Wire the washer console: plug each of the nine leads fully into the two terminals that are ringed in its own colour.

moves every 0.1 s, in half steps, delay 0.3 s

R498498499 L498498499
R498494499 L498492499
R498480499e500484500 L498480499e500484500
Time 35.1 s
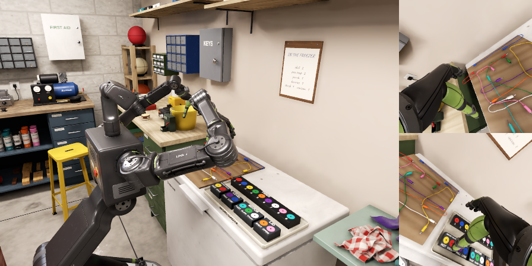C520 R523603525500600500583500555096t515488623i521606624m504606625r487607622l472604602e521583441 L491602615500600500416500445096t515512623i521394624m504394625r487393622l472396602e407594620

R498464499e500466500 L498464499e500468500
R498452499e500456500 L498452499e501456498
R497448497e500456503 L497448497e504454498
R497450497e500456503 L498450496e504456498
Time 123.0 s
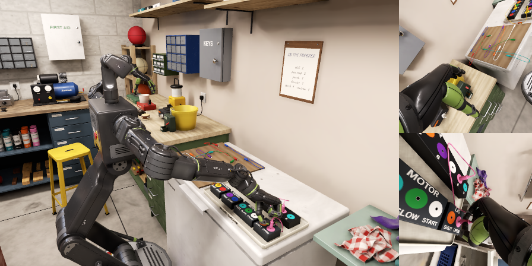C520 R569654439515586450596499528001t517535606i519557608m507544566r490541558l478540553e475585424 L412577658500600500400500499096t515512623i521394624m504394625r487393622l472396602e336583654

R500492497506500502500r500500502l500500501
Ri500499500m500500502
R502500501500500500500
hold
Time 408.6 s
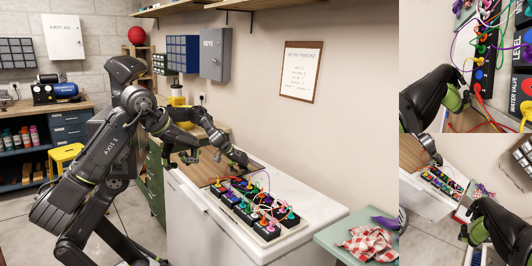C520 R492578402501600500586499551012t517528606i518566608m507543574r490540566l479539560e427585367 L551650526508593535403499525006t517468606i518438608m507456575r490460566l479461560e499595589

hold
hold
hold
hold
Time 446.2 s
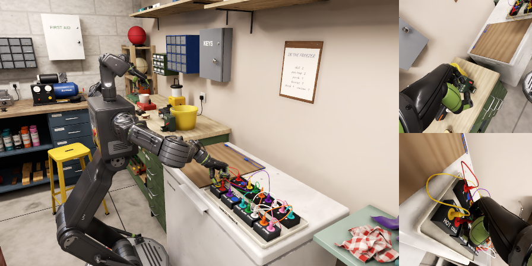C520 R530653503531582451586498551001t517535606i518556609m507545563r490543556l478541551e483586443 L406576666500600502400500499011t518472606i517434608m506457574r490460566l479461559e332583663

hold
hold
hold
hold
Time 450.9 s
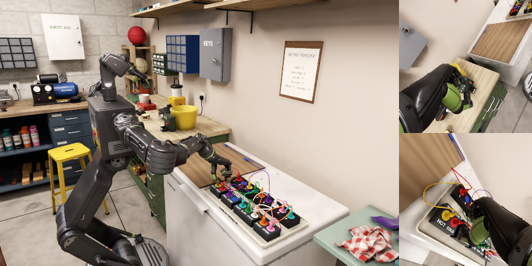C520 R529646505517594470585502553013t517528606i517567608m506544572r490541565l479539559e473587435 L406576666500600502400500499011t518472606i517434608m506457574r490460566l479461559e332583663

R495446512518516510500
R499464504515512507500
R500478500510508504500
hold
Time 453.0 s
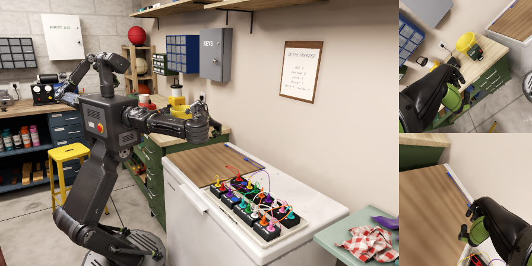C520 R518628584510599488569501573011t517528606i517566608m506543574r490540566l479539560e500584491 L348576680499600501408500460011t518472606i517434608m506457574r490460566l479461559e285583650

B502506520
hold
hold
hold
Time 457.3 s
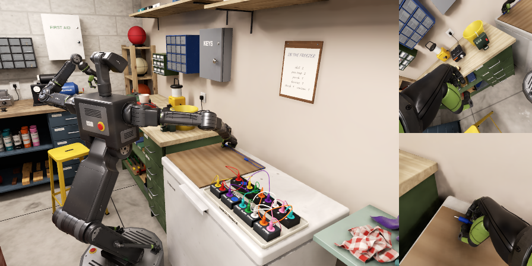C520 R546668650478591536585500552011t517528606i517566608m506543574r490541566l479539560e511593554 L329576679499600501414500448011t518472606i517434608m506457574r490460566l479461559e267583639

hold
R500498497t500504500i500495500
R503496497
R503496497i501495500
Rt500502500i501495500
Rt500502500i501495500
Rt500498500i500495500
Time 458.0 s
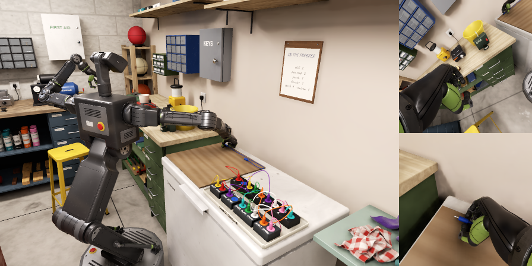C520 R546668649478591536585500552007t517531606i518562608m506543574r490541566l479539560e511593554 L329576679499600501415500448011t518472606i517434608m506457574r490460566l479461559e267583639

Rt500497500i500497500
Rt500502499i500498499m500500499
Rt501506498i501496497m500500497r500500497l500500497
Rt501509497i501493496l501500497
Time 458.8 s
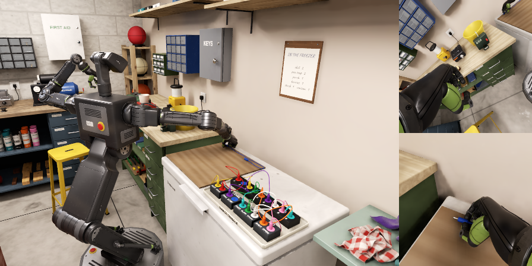C520 R547668649478591536585500552001t518534606i519556607m506543572r490540564l479540557e511593554 L329576679499600501415500448011t518472606i517434608m506457574r490460566l479461559e267583639

R500428500491496495500m500500497r500500497l500500498e502464491
R497412500487492491500e504458495
R496406502484490488500i500492496m500500497r500501497l500501498e500460497
R496410502482490487500e499464502
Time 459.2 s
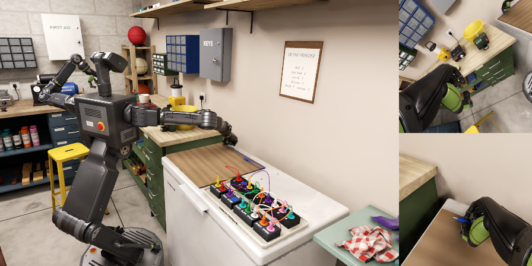C520 R547662649478591536585500552000t518534606i520556608m507544568r490540561l479540555e512591552 L329576679499600501414500448011t518472606i517434608m506457574r490460566l479461559e267583639

R497414503482488487500e498462511
R499426502485490490500m500501498r500501499l500501498
R500446500488494492500
R498464499494496495500
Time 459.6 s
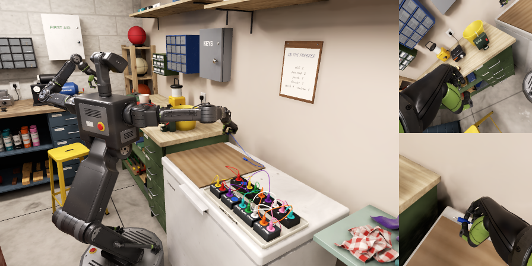C520 R546643649484596524582499557000t518534606i519555608m507544565r490541557l478541553e512582551 L329576679499600501415500448011t518472606i517434608m506457574r490460566l479461559e267583640

R498482499497498497500m500501499r499501499
hold
hold
hold
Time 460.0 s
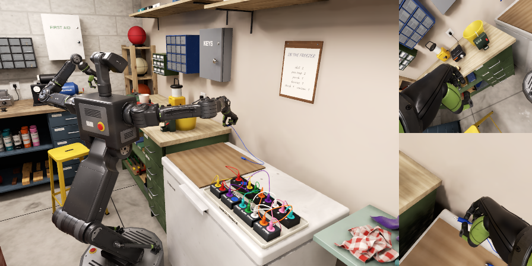C520 R546631649489598514578500562001t518534606i519555608m507545563r490542556l478542551e511577553 L329576679499600501415500448011t518472606i517434608m506457574r490460566l479461559e267583640

hold
B500499495
B499497484
B498495470
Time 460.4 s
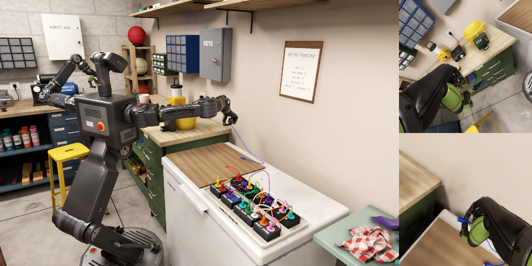C520 R546631649490599513578500562001t518534606i519555608m507545562r489543556l478542551e511577553 L329576679499600501414500448011t518472606i517434608m506457574r490460566l479461559e267583640

B498492456
B497490445
B496489437
B496488431
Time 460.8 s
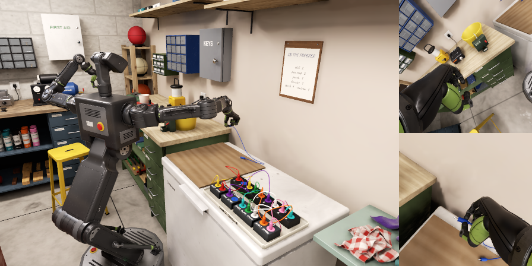C520 R551631641490599514581500558001t518534606i519555608m507545562r489543556l478542551e511577546 L335576681499600501412500452011t518472606i517434608m506457574r490460566l479461559e271583644

B496488428
B496488428
B496488431
B497489437
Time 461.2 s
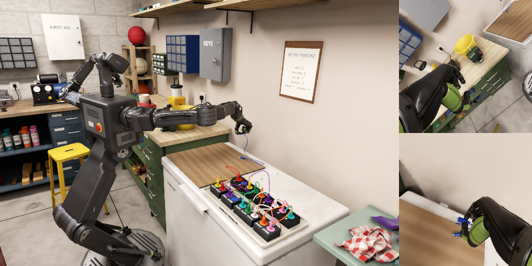C520 R565631604493599515591500542001t518534606i519555608m507545562r489543556l478542551e509577518 L360576683499600502405500469011t518472606i517434608m506457574r490460566l479461559e291583659

B497491445
B497493457
B498495470
B499497484
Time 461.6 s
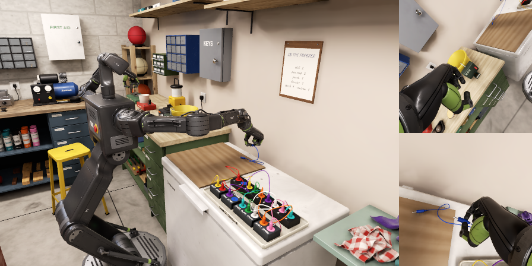C520 R572631560496598517597500522001t518534606i519555608m507545562r489543556l478542551e499577488 L389576680499600502401500490011t518472606i517434608m506457574r490460566l479461559e316583671

hold
hold
hold
R498498499
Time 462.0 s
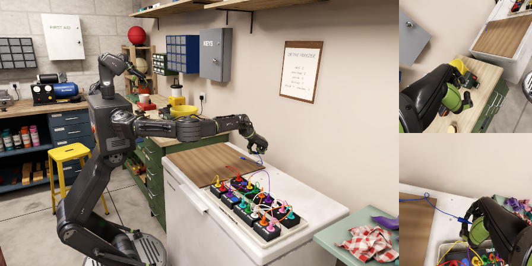C520 R572631539498598517599500513001t518534606i519555608m507545562r489543556l478542551e493577475 L402576677500600502400500500011t518472606i517434608m506457574r490460566l479461559e328583675

hold
hold
R497498495
R489498480493496499500
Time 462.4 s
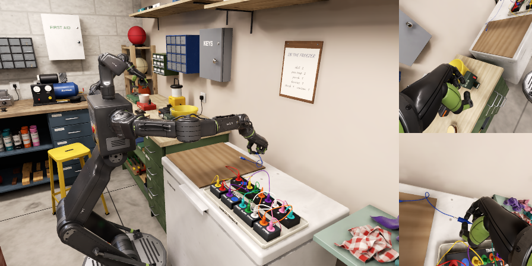C520 R572631540498599517599500513001t518534606i519555608m507545562r489543556l478542551e493577475 L402576677500600502400500500011t518472606i517434608m506457574r490460566l479461559e328583675

R478496458484492497500
R467496434477488493500
R461498416471484494500
R457498410468482494500
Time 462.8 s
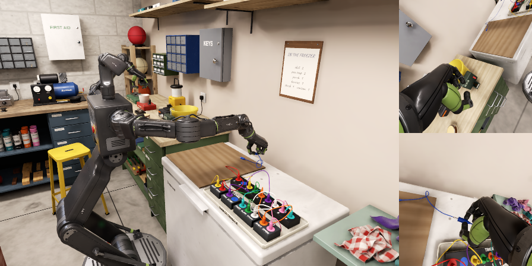C520 R572631537498599515599500514001t518534606i519555608m507545562r489543556l478542551e492577474 L402576677500600502400500500011t518472606i517434608m506457574r490460566l479461559e328583675

R457500410470482492500
R457500412468484491500
R457500412468484491500
R457498412469484489500
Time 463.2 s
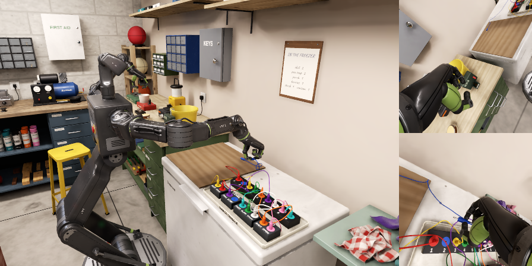C520 R564631520503600494597499525001t518534606i519555608m507545562r489543556l478542551e484578462 L401576677500600502400500500011t518472606i517434608m506457574r490460566l479461559e328583675

R455500411471484488500
R457510415469482487500
R462522422471484485500
R470544440476486488500e441528470
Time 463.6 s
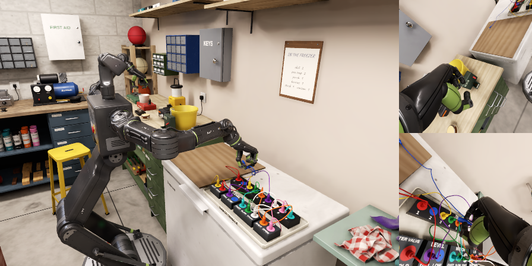C520 R555631500513595472593498537001t518534606i519555608m507545562r489543556l478542551e472583450 L402576677500600502400500500011t518472606i517434608m506457574r490460566l479461559e328583675

R477562456479488490500e460522482
R485562474487492494500e477512490
R492552485
R498532493
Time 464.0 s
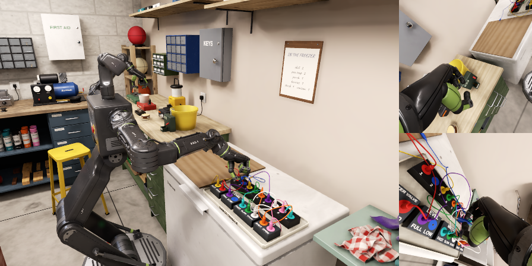C520 R548636482527586456588498548001t518534606i519555608m507545562r489543556l478542551e458590441 L401576677500600502400500500011t518472606i517434608m506457574r490460566l479461559e328583675

R498518496
R498506499
hold
hold
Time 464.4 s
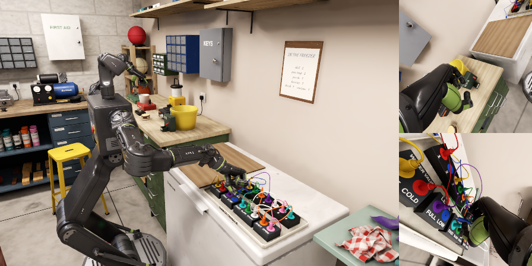C520 R546647478531582452586498551001t518534606i519555608m507545562r489543556l478542551e455591439 L401576677500600502400500500011t518472606i517434608m506457574r490460566l479461559e328583675

hold
hold
R502498501
hold
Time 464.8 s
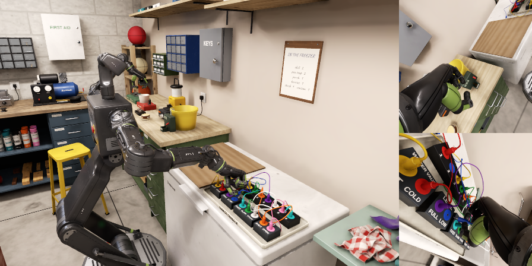C520 R546648478531582452586498551001t518534606i519555608m507545562r489543556l478542551e455591439 L401576677500600502400500500011t518472606i517434608m506457574r490460566l479461559e328583675

hold
hold
R493504508
R485510514
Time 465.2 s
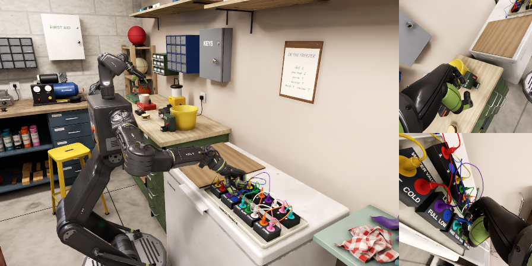C520 R546648478531582452586498551001t518534606i519555608m507545562r489543556l478542551e455591439 L401576677500600502400500500011t518472606i517434608m506457574r490460566l479461559e328583675

R488512511
R496510505
R503510500
R508508497
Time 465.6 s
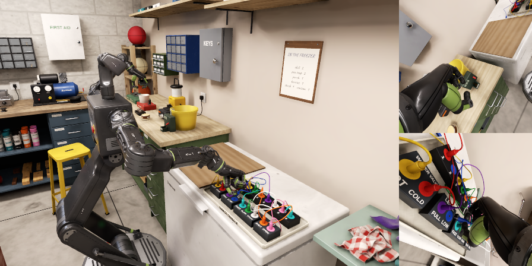C520 R544649479531582452586498551001t518534606i519555608m507545562r489543556l478542551e455591439 L401576677500600502400500500011t518472606i517434608m506457574r490460566l479461559e328583675

R508508497
R507508498
R503504503
R498498506
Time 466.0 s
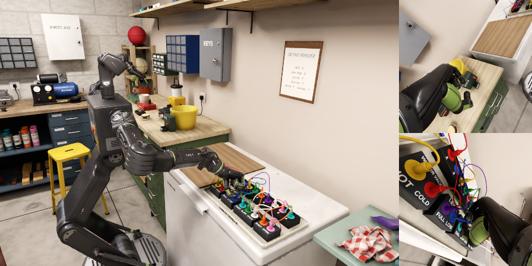C520 R545652480531582452586498551001t518534606i519555608m507545562r489543556l478542551e456590440 L401576677500600502400500500011t518472606i517434608m506457574r490460566l479461559e328583675

R494496510
R491496513
R491498516
R491500516
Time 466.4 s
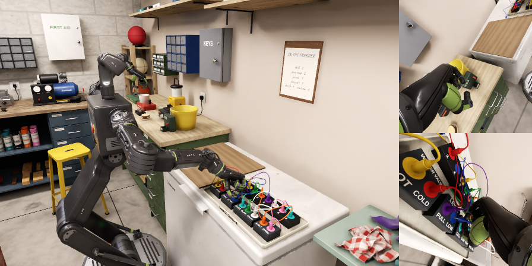C520 R545653480531582452586498551001t517534606i519555608m507545562r489543556l478542551e457590440 L401576677500600502400500500011t518472606i517434608m506457574r490460566l479461559e328583675

R492500512
R493502508
Rt502509496i502491495
hold
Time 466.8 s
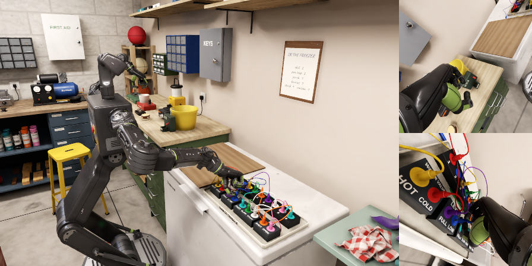C520 R544652483531582452586498551001t517534606i519556608m507545562r489543556l478542551e458590440 L401576677500600502400500500011t518472606i517434608m506457574r490460566l479461559e328583675

hold
hold
R497502500
R493504499t502513494i502488493
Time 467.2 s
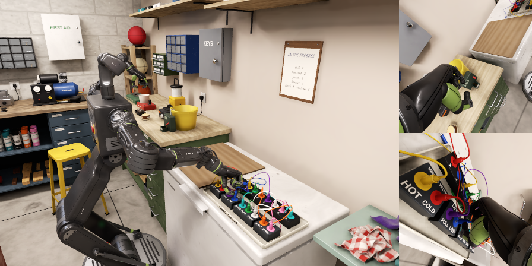C520 R543652484531582452586498551001t517534607i519556609m507545562r489543556l478542551e458590441 L401576677500600502400500500011t518472606i517434608m506457574r490460566l479461559e328583675

R493508499t502514493i502487492
R496512499
R498514499
R497514497
